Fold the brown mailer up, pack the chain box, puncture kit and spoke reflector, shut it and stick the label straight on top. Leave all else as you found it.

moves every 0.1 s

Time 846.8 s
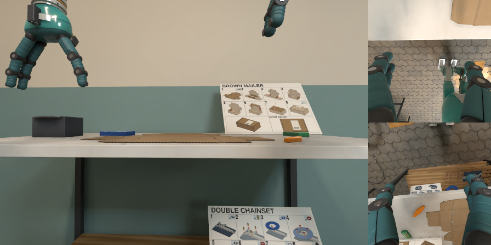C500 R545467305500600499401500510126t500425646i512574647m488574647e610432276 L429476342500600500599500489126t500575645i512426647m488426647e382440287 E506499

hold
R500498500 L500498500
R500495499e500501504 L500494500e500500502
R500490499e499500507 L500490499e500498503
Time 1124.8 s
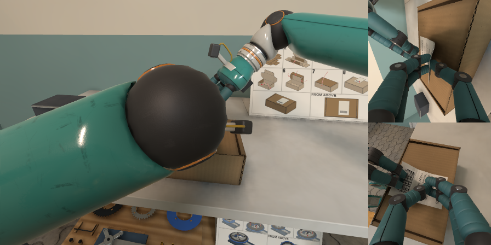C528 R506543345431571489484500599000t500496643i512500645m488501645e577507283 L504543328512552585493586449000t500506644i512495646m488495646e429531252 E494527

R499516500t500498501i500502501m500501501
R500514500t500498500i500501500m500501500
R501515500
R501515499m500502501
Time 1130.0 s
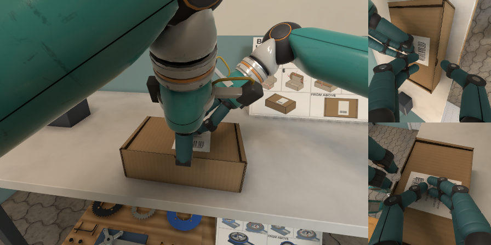C528 R502547334429570492488498599000t500488645i512504646m488504645e584515277 L501540314507586551488552415039t500529645i512473647m488472647e435524261 E494527

Rt500502500m500501501
Rt500502500m500505502
Rt500503500m500505502
Rt500503500
Rt500503501m500506503
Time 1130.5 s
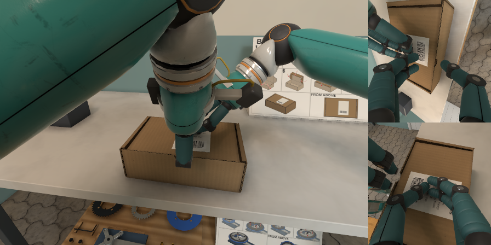C528 R502548334429570492488498599000t500492645i512504647m488505644e583515277 L501540313507586551488551415039t500529645i512473647m488472647e435524261 E494527

Rt500502499i500497499m500503502
Rt500512494i500489495m500494499
Rt500521488i500483491m500487495 L500499500
Rt500520488i500484491m500487495
Rt500511493i500490494m500493497
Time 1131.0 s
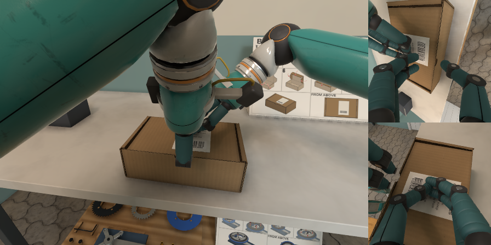C528 R502548334429570492488498599000t500498643i512501645m488503643e583515277 L501540313507586551488551415039t500529645i512473647m488472647e435524260 E494527

Rt500504497i500495497m500498500
Rt500497500i500501500m500503502
Rt500496501i500501501m500504503
L496499499499502501500t500508500i500491500m500492500
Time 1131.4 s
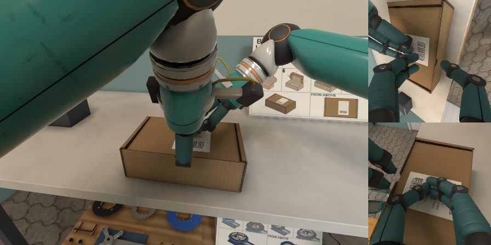C528 R502548334429570492488498599000t500494643i512502646m488504643e583515277 L501540313507586551488551415040t500529645i512472647m488472647e435524261 E494527

L489498497498505502500t500517500i500483500m500483500
L480496496498509504500t500523500i500476500m500476500
Rm500503502 L472495494497514506500t500519500i500481500m500480500
R502504499m500502502 L468494492496516506500m500488499e464487501
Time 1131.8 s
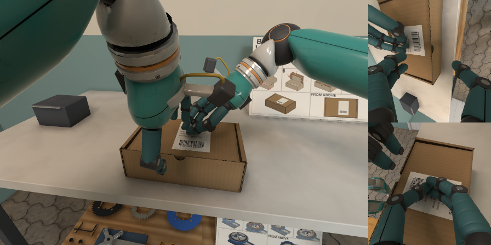C528 R502548334429570492488499599000t500493644i512502646m488504643e583515277 L492538311509588547471547417087t500552646i512449647m488449647e427523260 E494527

R501495500t500501500 L466493491495517507500e457477504
R499489493 L466492492495517507500e454468506
R496487480 L466492492495517507500e454464504
R496497473 L466493491495516507500e458467498
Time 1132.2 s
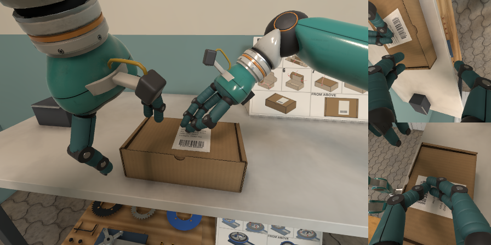C528 R501544328430571492488499599000t500494644i512502646m488506645e586515275 L477534306510592539446538425092t500555645i512446647m488446647e407511262 E494527

R496508479 L467493490495516507500e465475493
R498515489 L466494490495517507500
R499518496i500499499 L466495491494517507500
R500513499 L466493491495517507500
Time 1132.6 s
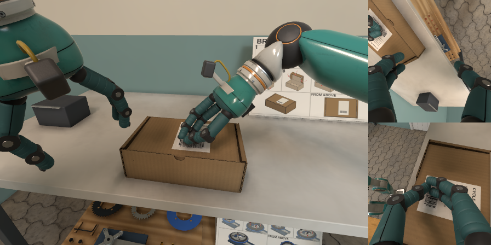C528 R500548324429570492488499599000t500494644i512502646m488505645e588519272 L465532303509594532427528437092t500555645i512446647m488446647e393502258 E494527

Rm500501501 L467493491495517507500
L467495491495517507500
L467494492495517507500
L467493492495516507500
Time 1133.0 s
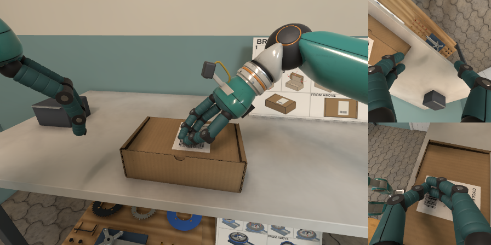C528 R500548325429570492488498599000t500494644i512502646m488505644e588519272 L448529298506597522410515459092t500555645i512446647m488446647e383495252 E494527

L467492491495516507500
L467492491495517507500
L468493492496516507500
L474494494497513505500
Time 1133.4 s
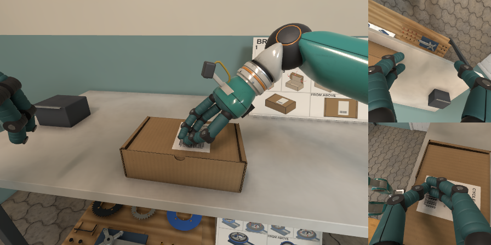C528 R500548325429570492488498599000t500494644i512502646m488505644e588519272 L435526294500599516402504481092t500555645i512446647m488446647e375487244 E494527

L481496495497510504500
L488498497498506503500
hold
hold
L500500501500500500500
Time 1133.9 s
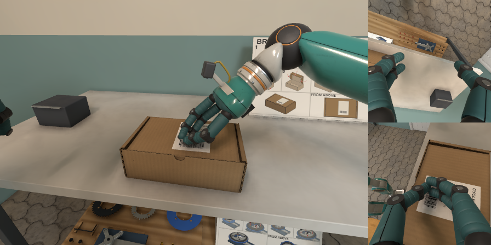C528 R500548325429570492488498599000t500494644i512502646m488505644e588519272 L430525293498599514401500489092t500555645i512446647m488446647e372484241 E494527

hold
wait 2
R504497499
R507485500499499498500t500500501i500500501m500502502
R512474500502495497500t500489503i500512503m500512503
